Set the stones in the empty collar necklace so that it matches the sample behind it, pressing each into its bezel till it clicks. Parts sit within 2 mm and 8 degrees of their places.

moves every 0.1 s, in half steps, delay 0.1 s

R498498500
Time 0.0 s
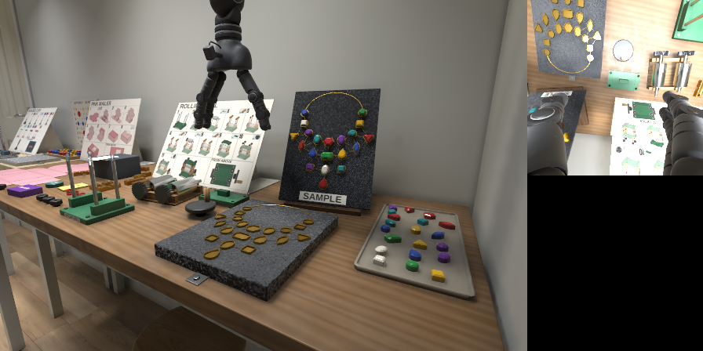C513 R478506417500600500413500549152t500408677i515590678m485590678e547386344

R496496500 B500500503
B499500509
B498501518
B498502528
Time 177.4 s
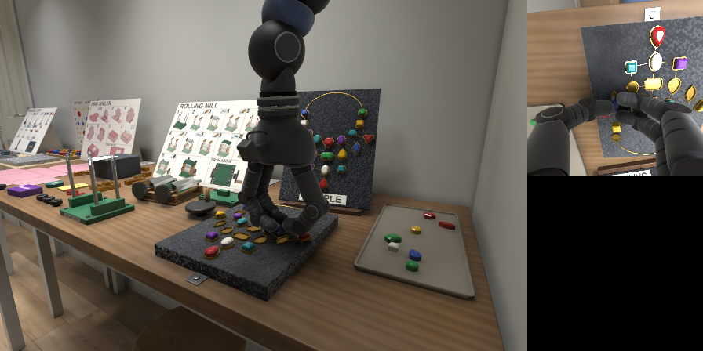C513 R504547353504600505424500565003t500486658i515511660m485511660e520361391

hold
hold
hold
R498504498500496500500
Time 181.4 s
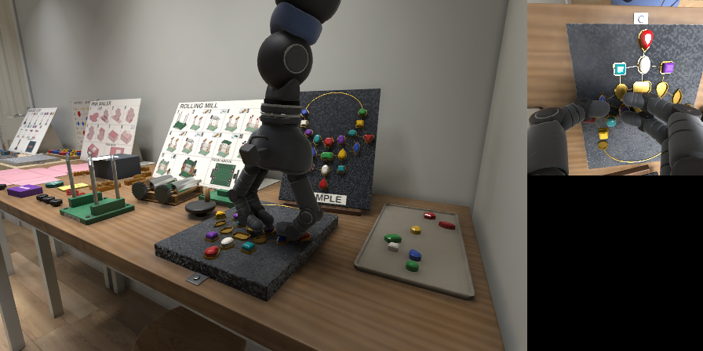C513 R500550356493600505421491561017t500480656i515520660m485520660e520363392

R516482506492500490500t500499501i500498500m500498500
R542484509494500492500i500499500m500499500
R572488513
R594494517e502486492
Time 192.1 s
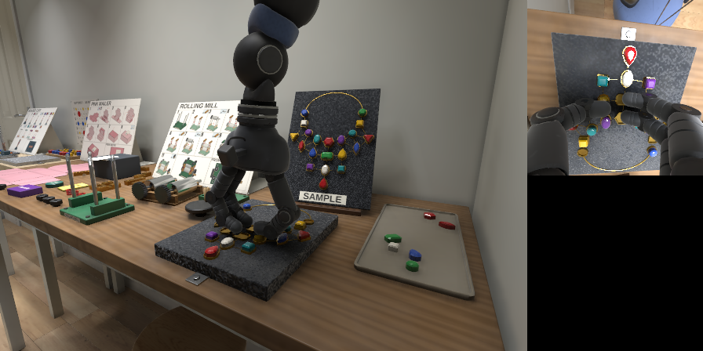C513 R491550356492600505416491553015t500482655i515520660m485519660e520364392

R494488504494498490500t500492509
R504484500494484490500t500492507
R518484496496468492500
R532490492498448496500t500498500
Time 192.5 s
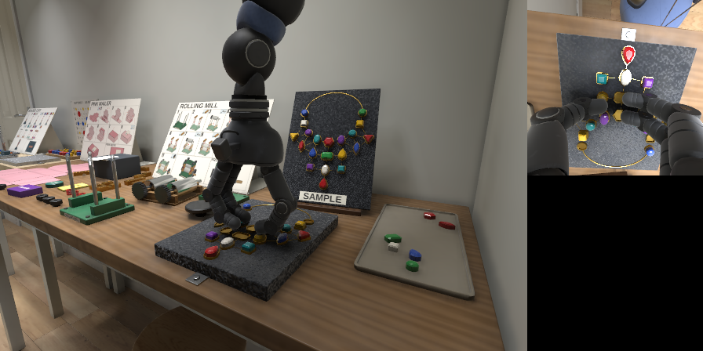C513 R491548357499600501413498549021t500476663i515520660m485519660e520361392

R542494493500432500500t500504495
R548496491500422500500t500505494
R550498491500418500500
R552498491500416500500t500502498e502498496
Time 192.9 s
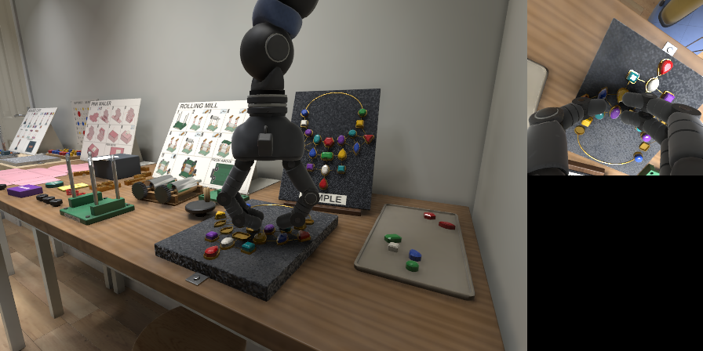C513 R498547356500600500401500512022t500476662i515520660m485519660e519358392

R550498491500416500500
R550498491500416500500
R552496489500416500500
R552496491500416500500
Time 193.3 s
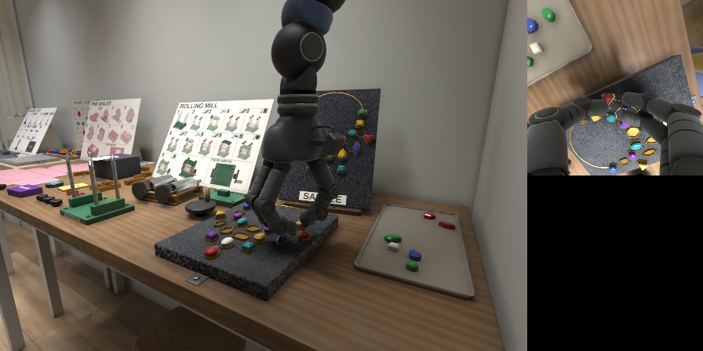C513 R511547354500600500416500445019t500478659i515520660m485519660e519357392

R552498489500416500500
R550498491500416500500
R552498491500416498500
R550498491500418500500
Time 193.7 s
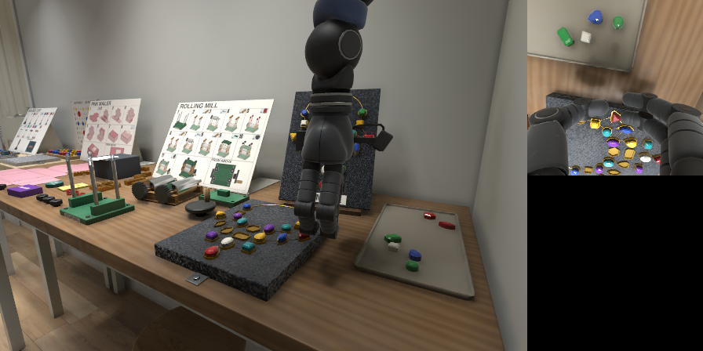C513 R522547352500600500464500407019t500478659i515520660m485519660e519358393

R550498491500416500500
R552496491500414500500
R552496491502416500500
R552496491502418500500
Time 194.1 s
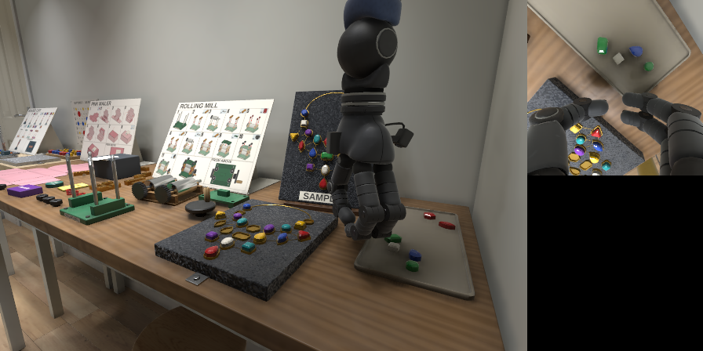C513 R532547351500600500518500402019t500478659i515520660m485519660e519360393

R550498491500416500500
R550498491500416498500
R550500491500418498500
R546502491500426500500
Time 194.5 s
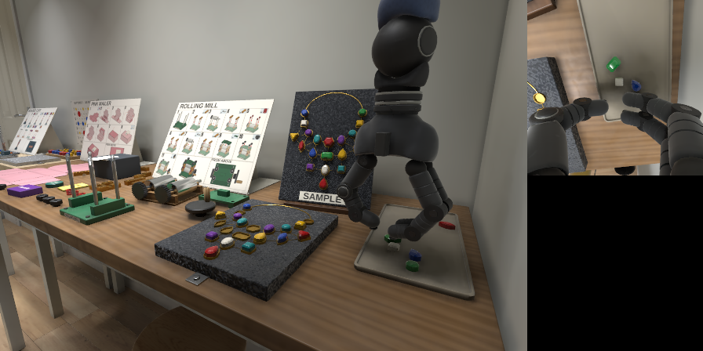C513 R545547349500600500577500436019t500478659i515520660m485519660e519363394

R536508493500438500500
R526510494500454500500
R518508496500468500500
R510502498500480498500
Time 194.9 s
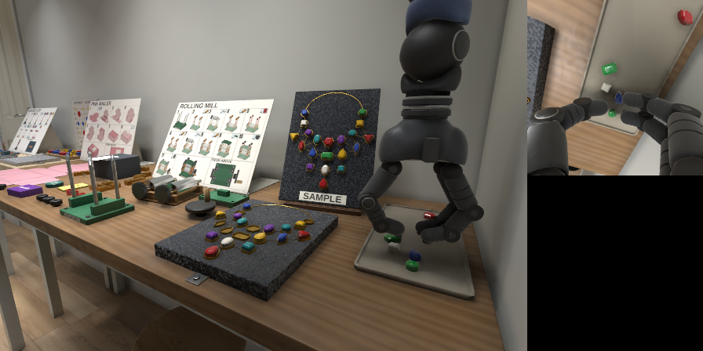C513 R553549348500600500598500478019t500479659i515520660m485519660e519368393

R504500498500490498500
hold
hold
hold
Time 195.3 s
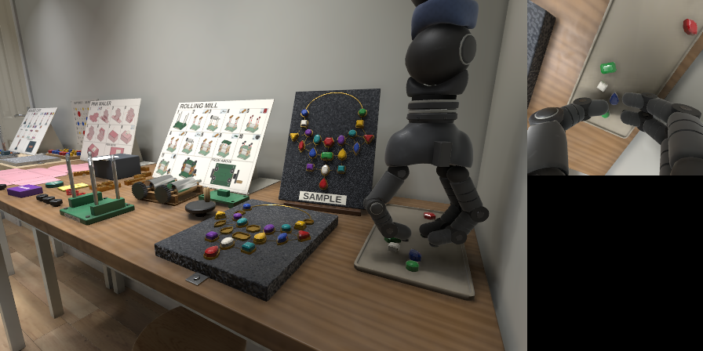C513 R555549348500600500599500488019t500479659i515520660m485519660e519369393

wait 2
R500504500502502500500
R500514500502504500500
R498520500500506500500
R498520500
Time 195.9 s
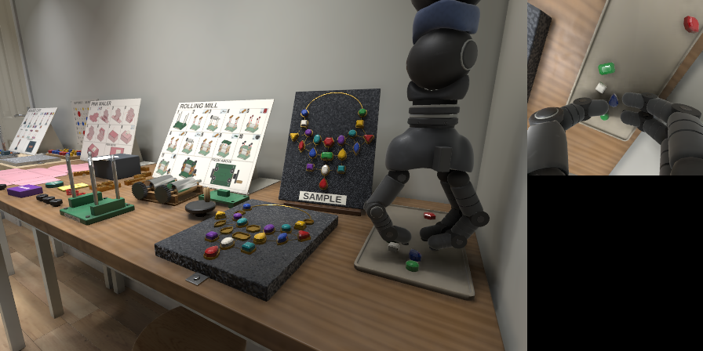C513 R555552348500600500599500486019t500479659i515520660m485519660e520371393

R500518500
R498514500
R496508500
R498504500
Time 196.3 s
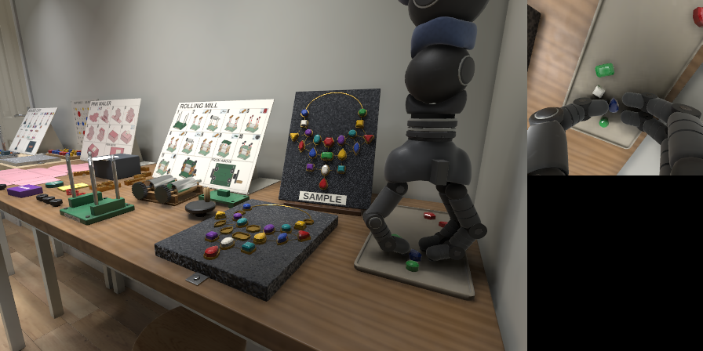C513 R555556348500600500599500485019t500479659i515520660m485519660e520375392

hold
R498498498
Rt500504500i500496500m500496500
Rt500505500i500495500m500495500
hold
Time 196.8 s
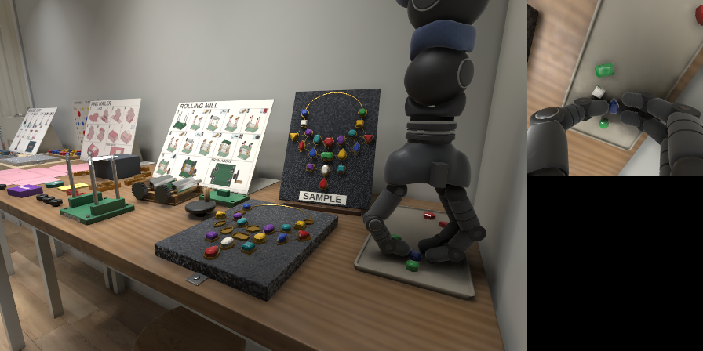C513 R555556348500600500599500485016t500480659i515518660m485518660e520375392

Rt500504500i500495500m500495500
Rt500503500i500495500m500495500
Rt500498500i500495500m500500499
Ri500495500m500500499
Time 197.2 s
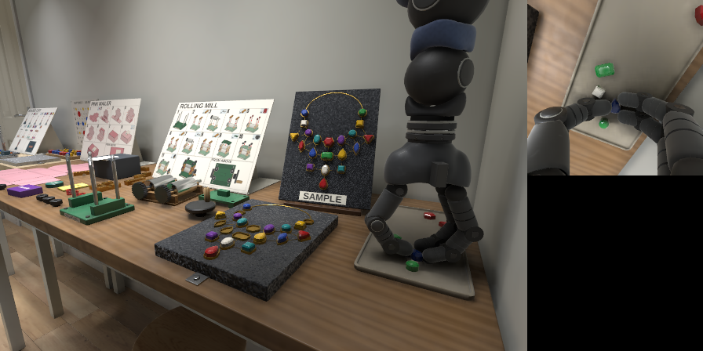C513 R555556348500600500599500485008t500484659i515512660m485515661e520375392

Ri500495500
Rt500503499i500500499m500498500
Rt500506498i500499499m500496499
Rt500504500i500499500m500497500
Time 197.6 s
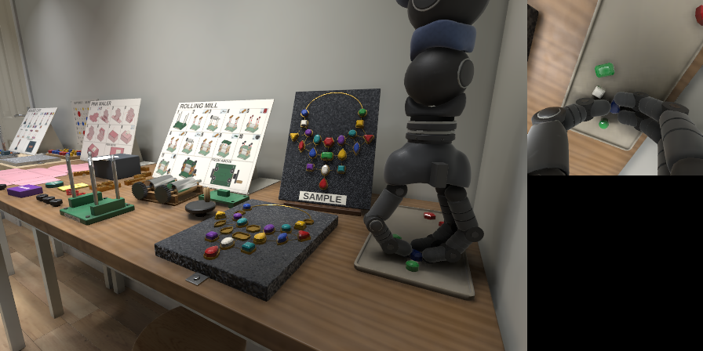C513 R555556348500600500599500485007t500483659i515508659m485515660e520375392

Rt500501499i500498500m500498499
Rt500503498i500496499m500496498
Rt500506496i500494497m500494496
Rt500504498i500497498m500496497
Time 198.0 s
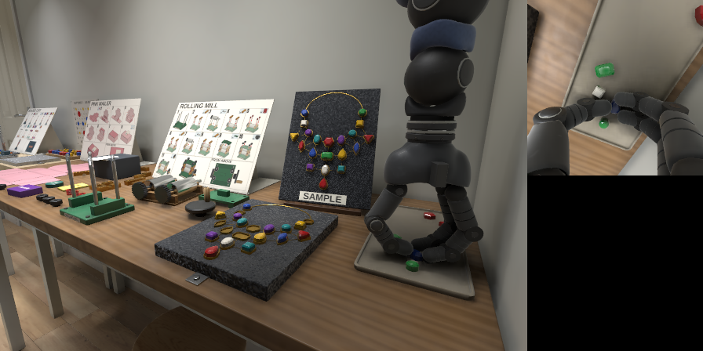C513 R555556348500600500599500485006t500483658i515508660m485515661e520375392

hold
hold
R498486500
R494476500500502500500
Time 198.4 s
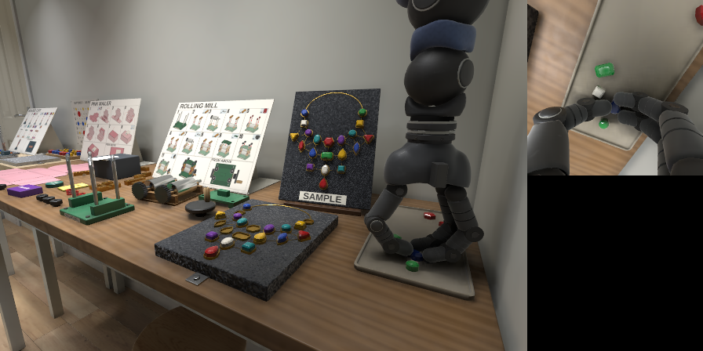C513 R555556348500600500599500485005t500483658i515507659m485515660e520375392

R476468506500504500500
R448466511500508500500
R418464519500512500500
R394468522500516500500e496446504
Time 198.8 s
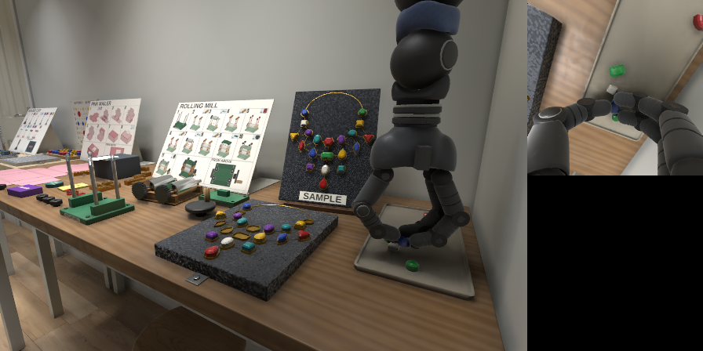C513 R548550349500600500598500480005t500484658i515507659m485515660e519368393

R378478526500518500500e498454498
R374492528500520502500m500495498
R372498528500520502500t500505497i500497498m500494497
R374498528500520500500t500504498i500498499m500495497
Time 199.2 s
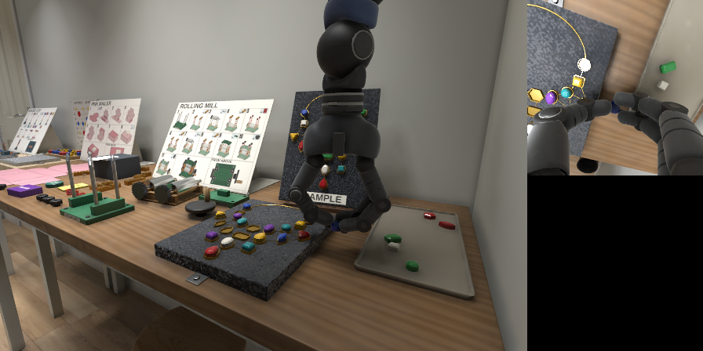C513 R523546355501600500594500467005t500484658i515507659m485515660e518358394

R370500528500520500500
R374500526498520502500
R386498524498516502500
R402498521500514502500
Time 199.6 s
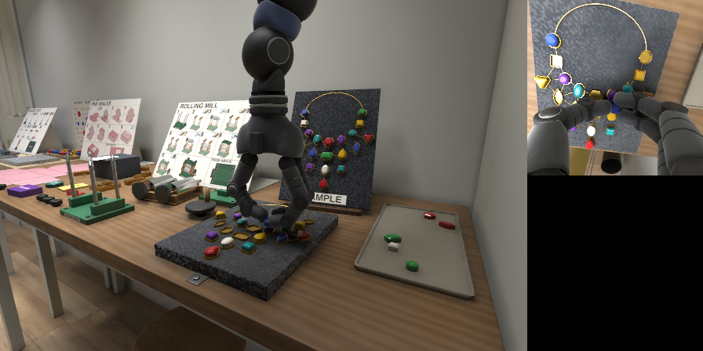C513 R496546360500600500589500454005t500484658i515507659m485515660e518357394

R428500515500512502500
R450502509500508500500
R472502506500504500500
R484500502
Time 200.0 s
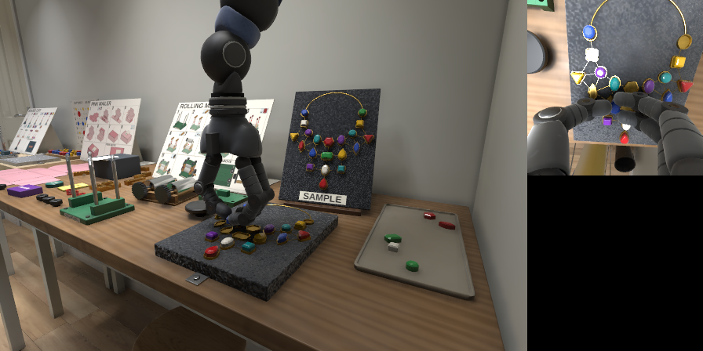C513 R483547363500600500585500448005t500484658i515507659m485515660e518360394

R494498500
hold
hold
hold
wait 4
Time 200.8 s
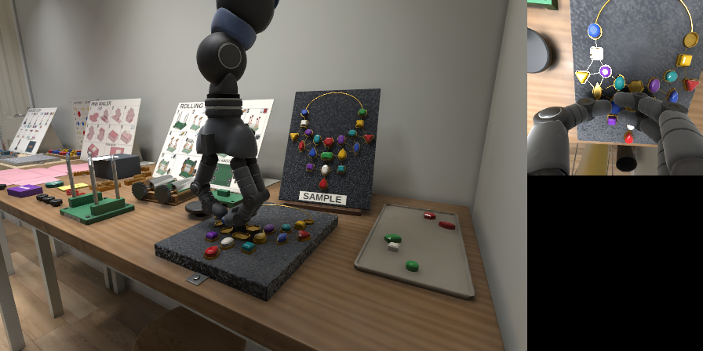C513 R481547364500600500585500447005t500484658i515507659m485515660e518361394

hold
R500504498
R500510498500498500500
R498514498
R498514498
R500512498
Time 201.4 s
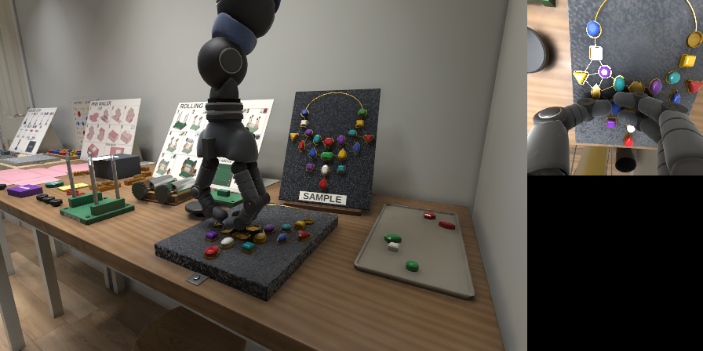C513 R481549364500600500585500448005t500484658i515507659m485515660e518363394

R500508498t500503499m500496498
Rt500501500i500500501m500499500
Rt500499500i500502502m500501501
Rt500498499i500504501m500503500
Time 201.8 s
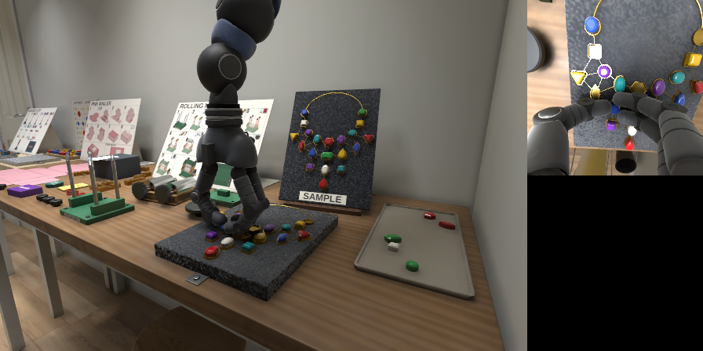C513 R481551364500600500585500448005t500483659i515506658m485515660e518365394

Rt500497499i500505501m500504500
Rt500496500i500507502m500505500
Rt500495501i500515503m500503500
Rt500498501i500516503
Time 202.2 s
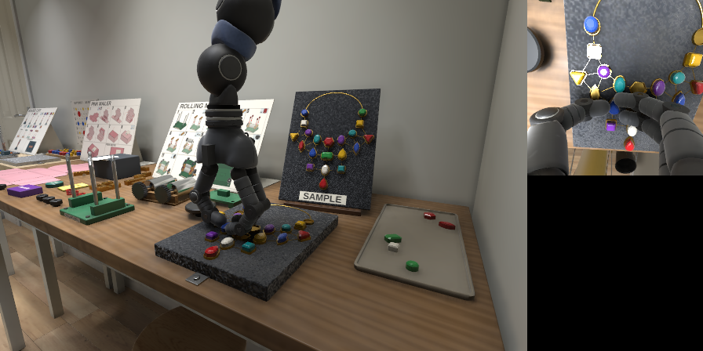C513 R481551363500600500585500448010t500480658i515508658m485518660e518365394

Ri500514502
Rt500501500i500506501m500502501
Rt500501500i500500501
hold
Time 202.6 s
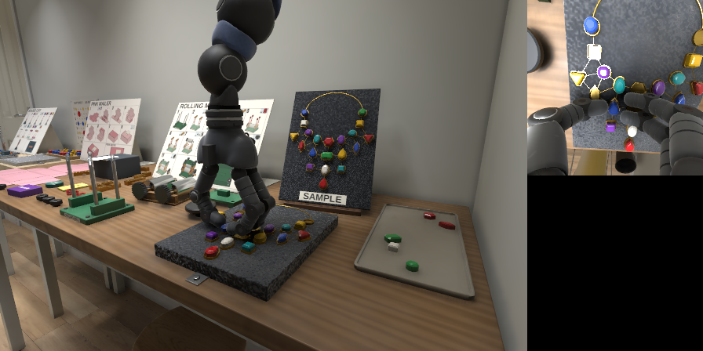C513 R481551364500600500585500448020t500478659i515522660m485519659e518365394

Ri500498501
Ri500498500
Rm500501501
R498498498
R500484498498500494500i500499500
R504474496494500490500
R514478486492500488500
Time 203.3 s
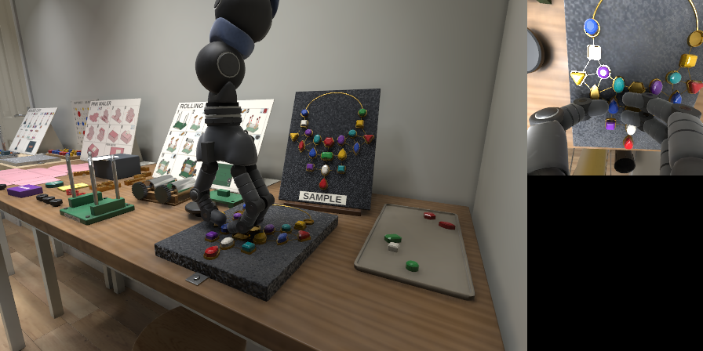C513 R481550364502600499585498448019t500479659i515520660m485520660e518364394

R524490478494500488500m500499500
R518502480496500492500
R508510492
R500514498
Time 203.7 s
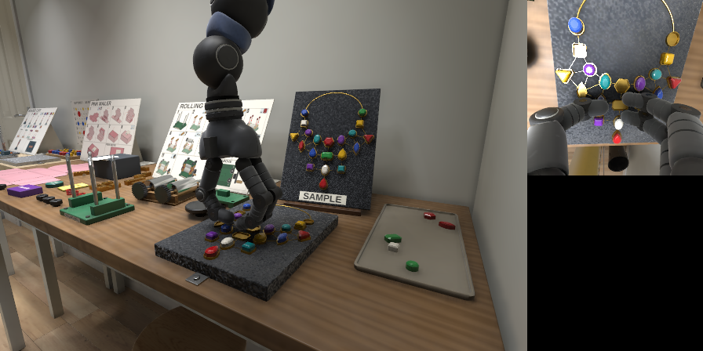C513 R485548360509599495585490448018t500479658i515519660m485520660e518363395

R500516498
R500518498
R502516496t500497504
hold
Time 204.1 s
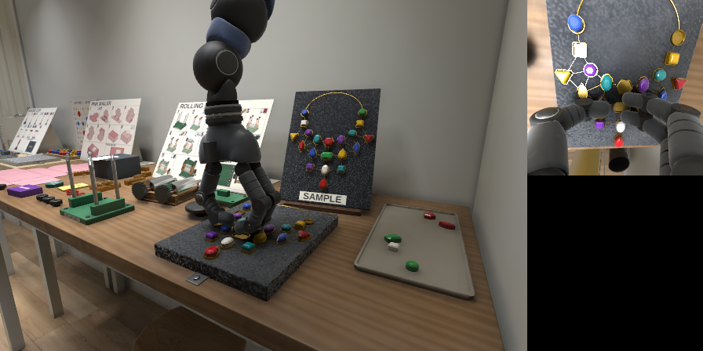C513 R485550361508600495585490448015t500482654i515519660m485519660e518364395

Rt500495507
hold
Rt500494508
Rt500493509
R504500494502498504500t500493510
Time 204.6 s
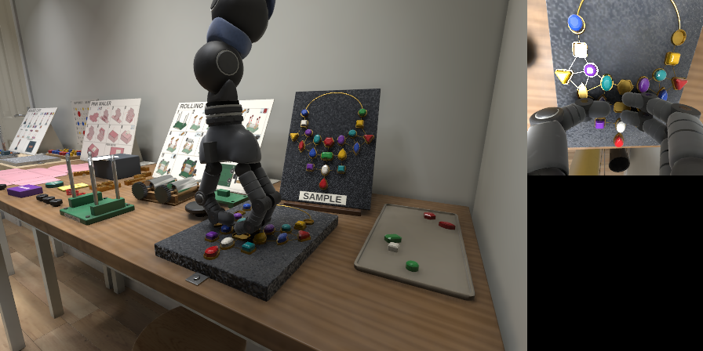C513 R485550361508600496585491448015t500482654i515519660m485519660e518364395

R508488494508502512500t500492510
R524484488508516512500t500492508
R542486483506532506500
R564488477504552502500t500500499
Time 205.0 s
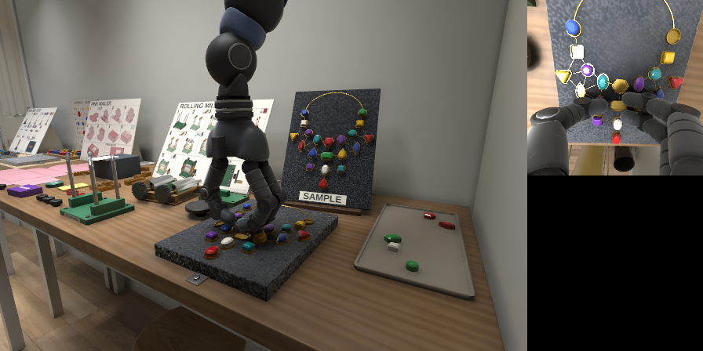C513 R486548360502600499584497446020t500477662i515519660m485519660e518361394

R584492469502568500500t500504495
R601496465500578500500t500505494
R605498464500582500500t500504496e506504490
R609498464502584500500
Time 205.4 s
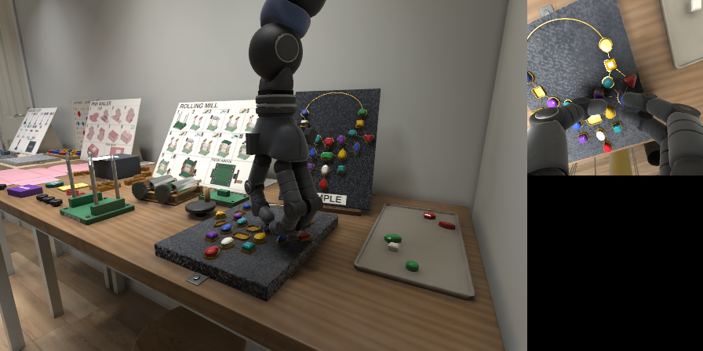C513 R504547354500600500549500413020t500477661i515519660m485519660e518359394

R607498464502584500500
R607496462500582498500
R603496465500582498500
R592500467500576498500
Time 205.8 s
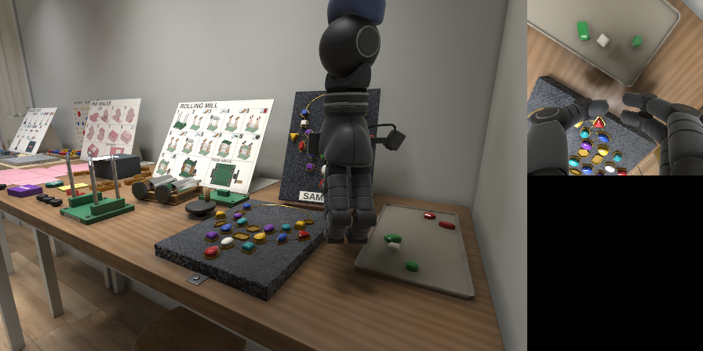C513 R528547347500600500489500401018t500479659i515519660m485519660e519361393

R578504471500564498500
R558508481500546498500
R538510487500532500500
R522508490500518500500
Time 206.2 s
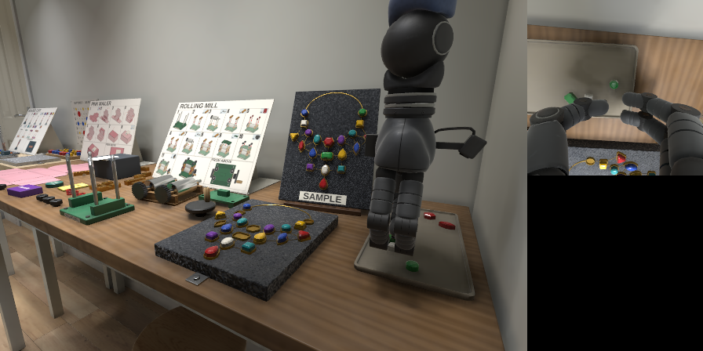C513 R545548342500600500445500417018t500479659i515519660m485519660e520367392

R512502494502510498500
hold
hold
hold
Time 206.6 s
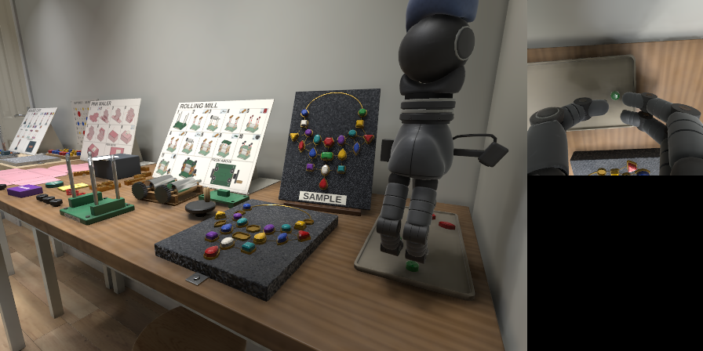C513 R549549340500600500437500423018t500479659i515519660m485519660e520370392

hold
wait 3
R496498500
hold
hold
